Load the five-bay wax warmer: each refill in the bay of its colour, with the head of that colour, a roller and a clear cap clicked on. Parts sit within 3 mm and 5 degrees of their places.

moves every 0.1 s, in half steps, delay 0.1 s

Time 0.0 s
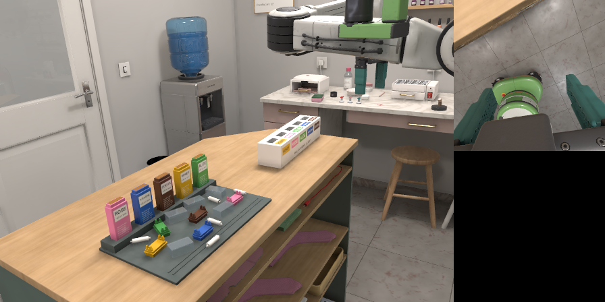C520 R602562529500600500578500563094e534513483

hold
B501500500
B505499500
B511498500
B517497500
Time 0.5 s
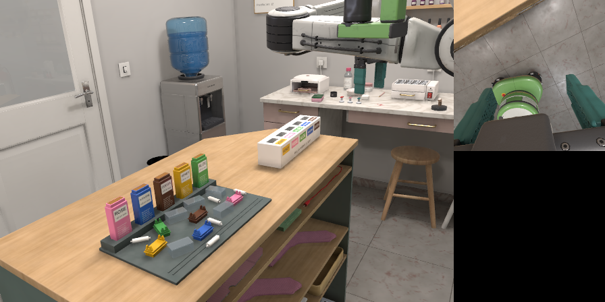C520 R601562530500600500578500563094e534513483

B521496499
B525495499
B528494500
B531494500
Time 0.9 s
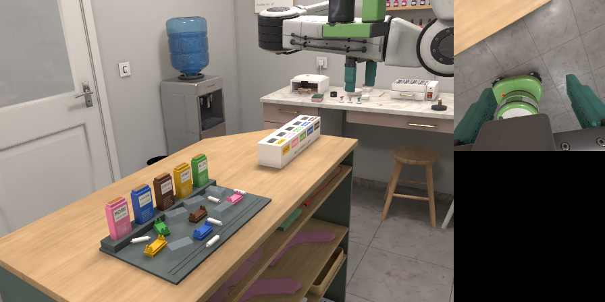C520 R596562541500600500578500563094e528513495

B534494499
R500500500 B536494499
B536493500
B536493500
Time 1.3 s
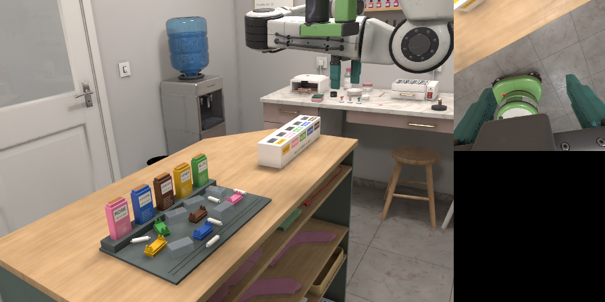C520 R589563554500600500578500563094e523513505

B535493499
B534494499
B531494500
B527495500
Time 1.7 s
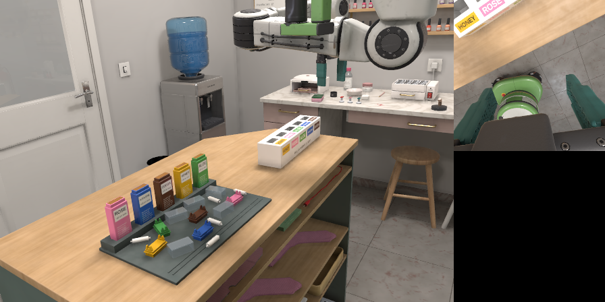C520 R582563568500600500578500563094e515513520

B523496499
B519496499
B515497500
B510498500
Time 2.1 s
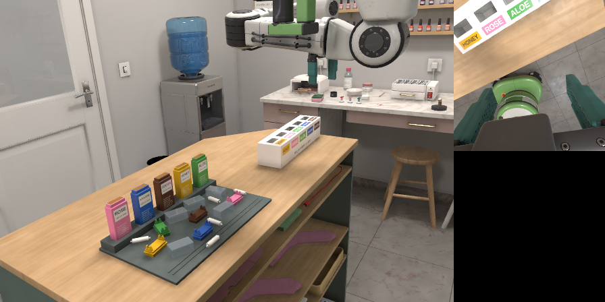C520 R578563576500600500578500562094e511513530

hold
hold
hold
hold
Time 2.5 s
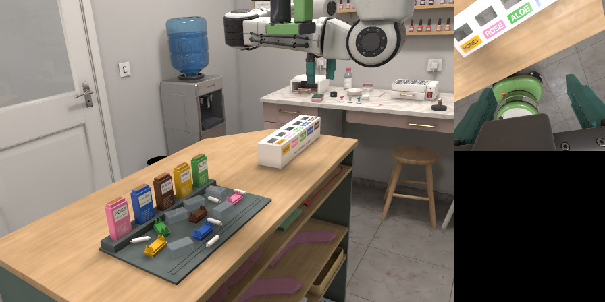C520 R577562578500600500578500562094e509513532

R488502492500504500460
R471508481500508500460
R447514467500516500460
R429520452500522500500
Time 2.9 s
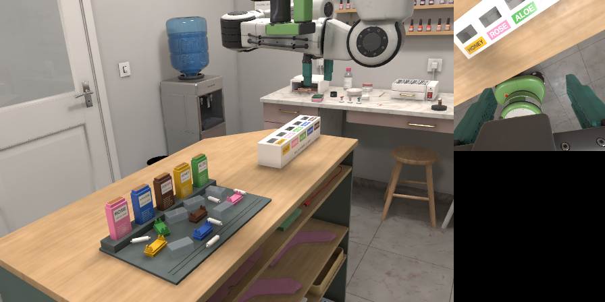C520 R571564574500600500582500557094e505515526

R415522444500526500500e450520408
R412524443500528500460e453516398
R412524443500528500460
R412524443498528501500
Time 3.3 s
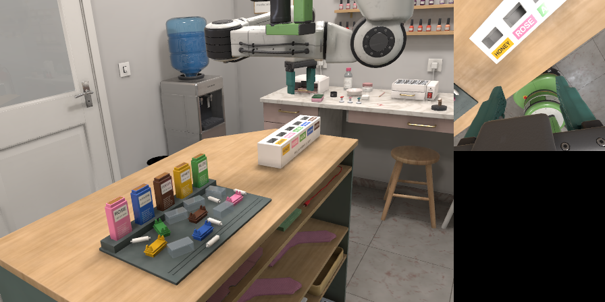C520 R555569564500600500591499542064e497519510

R412524443498528501500e476552398
R412524443500526500500e487568398
R412524443500526500500e492556394
R412524443501528502500e498532394
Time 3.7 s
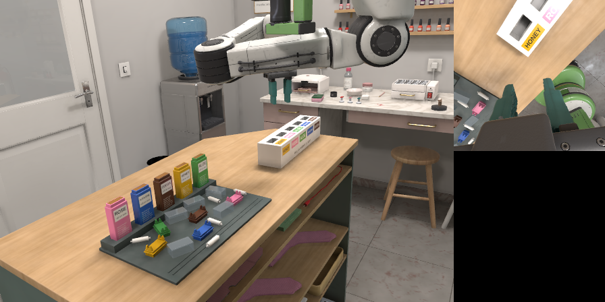C520 R537574552501600500597499524037e491529487

R412524443501528502500e503512394
R412522443498528501500e504490398
R412524443498528501500e510492407
R412524443501528502500e516500413
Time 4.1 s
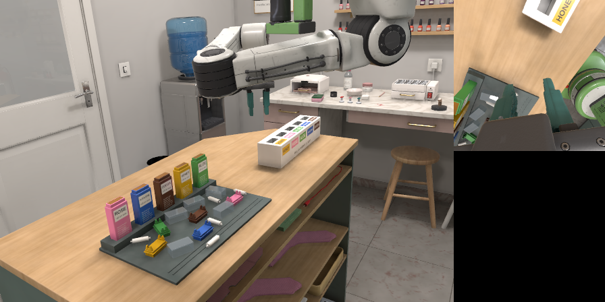C520 R518579540501600500600499503037e492533465

R412524443501528502500e520506418
R412524443500528500500e522506428
R412524443500528500500e522504434
R412522443500528500500
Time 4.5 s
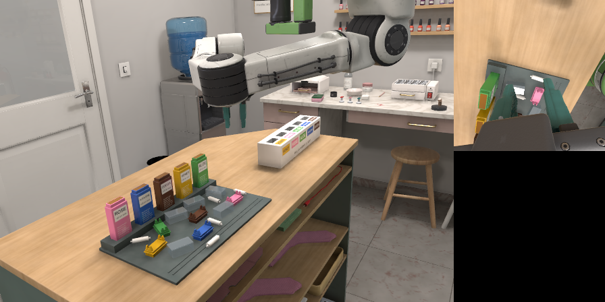C520 R499585527501600500599499483037e496533447

R412522443501528502500
R412524443499528503500
R412524443498528501500e515498467
R413524445500528500500e514500474
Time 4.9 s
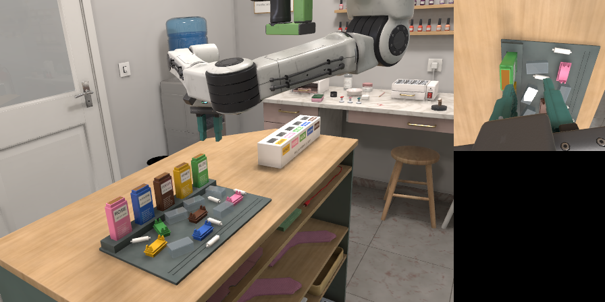C520 R480590515500600500593500463037e500535436

R416528446501526502500e511502479
R423530450501524502500e508504486
R444528464500520500500
R466522479500514500500
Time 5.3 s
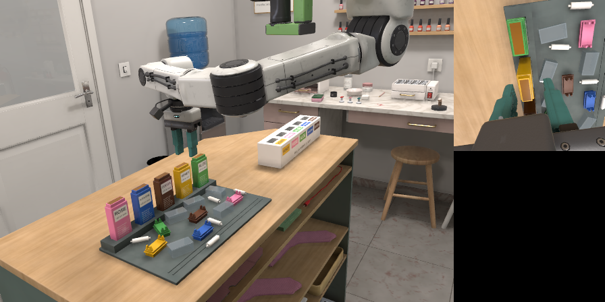C520 R463596504500600500585500447037e502535432

R486514490
R497504497
hold
hold
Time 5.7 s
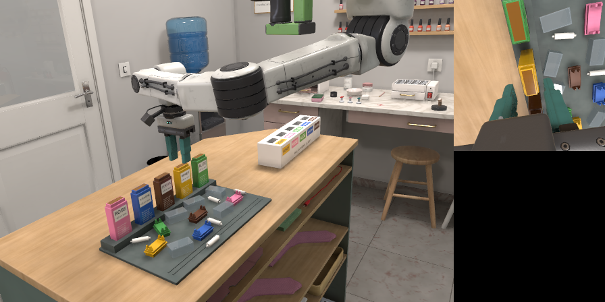C520 R460598502501600500582500443037e503536432

hold
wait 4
R503512503
R504526505
R503542503
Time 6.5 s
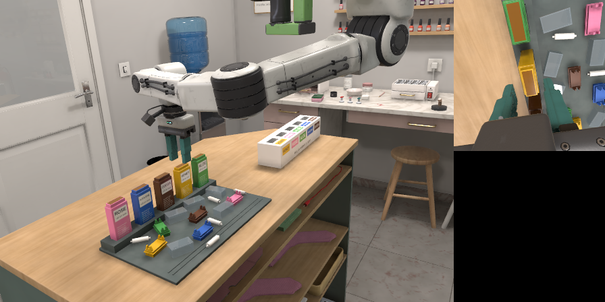C520 R461600503500600500582500443037e503538432

R500548500
R500542500
R500528500
R500514500
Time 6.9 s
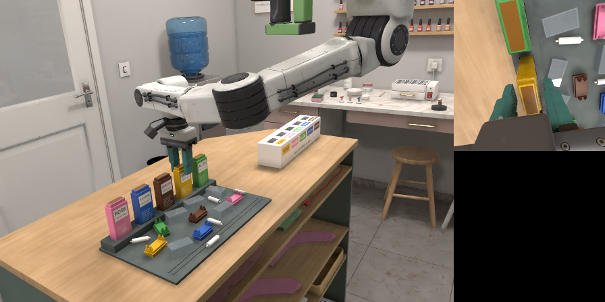C520 R461608503501600500582500443037e503542433

R500504500
hold
R500500500500502500463
hold
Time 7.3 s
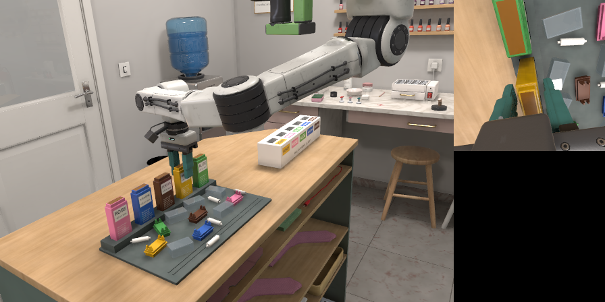C520 R461610503500600500582500443037e504543433

hold
hold
hold
hold
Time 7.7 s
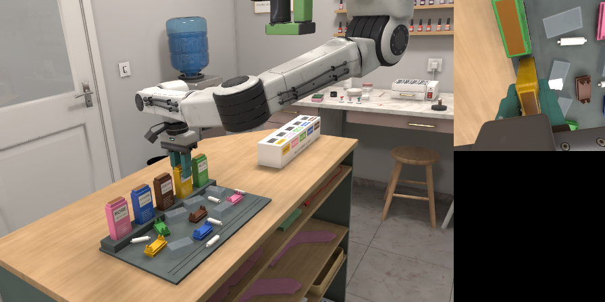C520 R461610503500600500582500443024e504543433

hold
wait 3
R502482499
R502462499e496474495
R501430502e493458494
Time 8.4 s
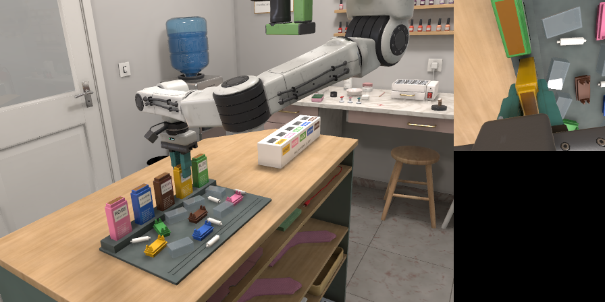C520 R461608503500600500582500443023e503541432

R504408505e492448495
R511394511e493458498
R519392516e492476507
R530398527e490488514
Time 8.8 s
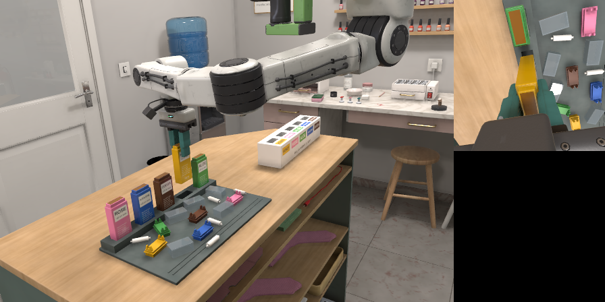C520 R462591504500600500582500443023e502534432

R542408538e486500526
R555422550e484506536
R565440559500498500500e480504548
R572460567e480500548
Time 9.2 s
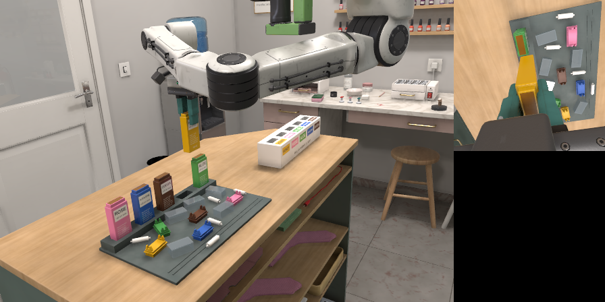C520 R470572512500600500582500443023e499533437

R578478571e479496553
R581494572
R581504574500498500500e481502563
R581512574e482494567
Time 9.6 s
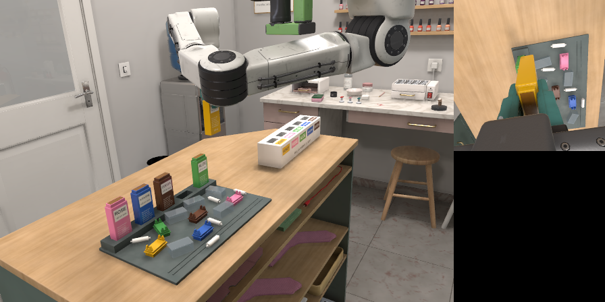C520 R489567528500600500583500444023e494533452

R583516573e484496572
R583518571e488502575
R581518572e490494581
R579520573500498500500e493498584
